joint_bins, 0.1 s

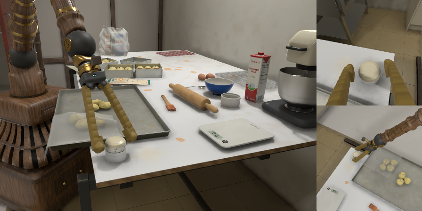R joints 25 36 103 -15 2 -167, 967 -444 57, 56 -27 -78, -41 -91 3, 86. Camera 1364 -984 418, -41 84 -35, 90 44 1

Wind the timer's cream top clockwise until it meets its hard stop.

127 130 118 131 150 131 157
